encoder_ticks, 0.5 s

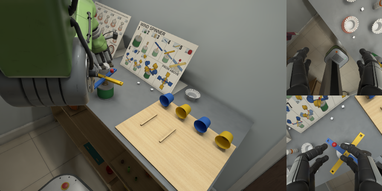R joints -46 6 38 66 118 122 -49, 496 107 168, 37 -10 -92, -63 -75 -17, 32, tips 18 -24 146, 18 24 146, -18 24 146, -18 -24 147. L joints 34 -35 89 61 113 156 -151, 374 395 233, 0 0 -100, 64 -77 0, 126, tips 18 74 147, 18 -74 147, -18 -74 147, -18 74 147. Torso joints 806. Base. Camera -10 -399 568, 67 38 -63, 57 -81 12
1528,2116,2481,2802,3395,3431,1489,32,18,-24,146,18,24,146,-18,24,146,-18,-24,147,2434,1653,3064,2744,3330,3828,326,126,18,74,147,18,-74,147,-18,-74,147,-18,74,147,806,0,0,2048

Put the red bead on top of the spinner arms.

1618,2270,2429,2654,3507,3539,1501,32,18,-24,146,18,24,146,-18,24,146,-18,-24,147,2434,1652,3065,2744,3330,3828,326,126,18,74,147,18,-74,147,-18,-74,147,-18,74,147,806,0,0,2048
